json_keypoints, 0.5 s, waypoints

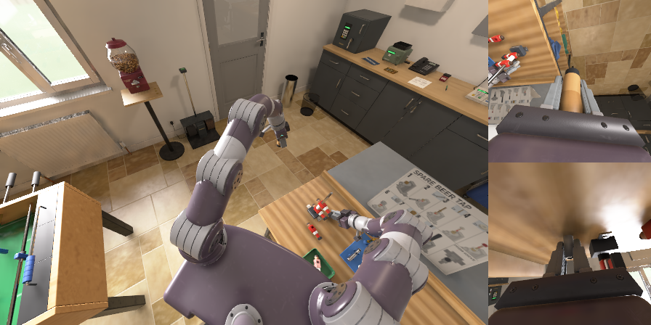R 528 -259 26, 35 53 -77, -83 56 1, 18. L 633 123 327, 21 -28 -94, 81 59 0, 31. Base. Camera 10 32 959, 53 27 -80, 44 -90 0
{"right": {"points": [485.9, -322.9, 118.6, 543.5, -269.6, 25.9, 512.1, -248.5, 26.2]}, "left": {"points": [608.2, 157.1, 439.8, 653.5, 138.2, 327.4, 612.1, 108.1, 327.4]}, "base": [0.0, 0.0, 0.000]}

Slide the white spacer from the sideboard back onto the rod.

{"right": {"points": [485.8, -322.8, 158.4, 536.0, -264.7, 65.6, 519.4, -253.5, 65.8]}, "left": {"points": [608.6, 157.0, 439.7, 649.9, 135.3, 327.2, 616.5, 111.0, 327.2]}}
